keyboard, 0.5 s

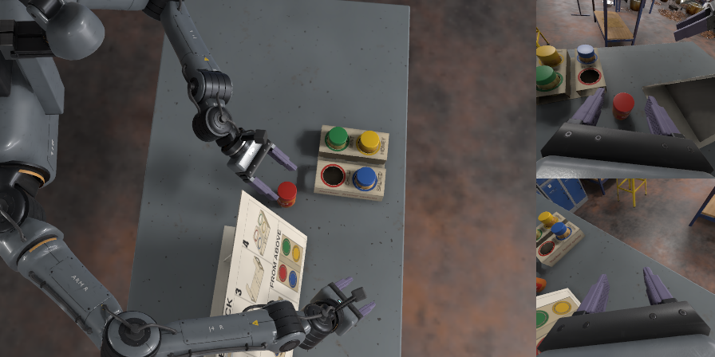R 233 1850 425, 54 71 46, 65 0 -76, 60. L 73 1868 691, 72 54 -43, -51 0 -86, 72. Base. Camera 1965, 2 94 35, 100 -2 0

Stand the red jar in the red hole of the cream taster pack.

L> d14 f29 s10
